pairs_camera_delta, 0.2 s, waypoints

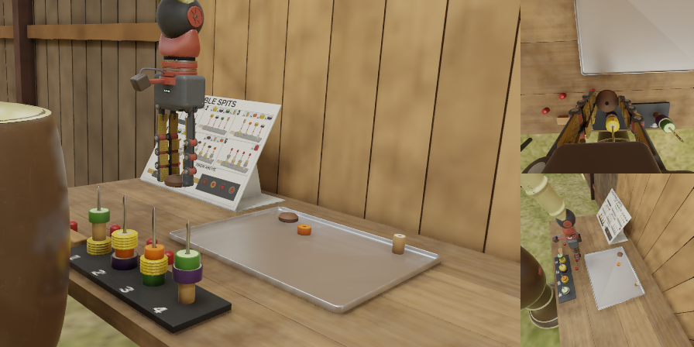R -152 -2 962, -5 98 22, 72 18 -67, 45. Base. Camera 372, 5 -98 -21

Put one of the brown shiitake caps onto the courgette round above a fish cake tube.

position x=-48 y=-14 z=-16 rotation rx=-0.1 ry=+0.1 rz=+0.7 grip=-10 | base forward=+0 left=+0 turn_left=+0.0
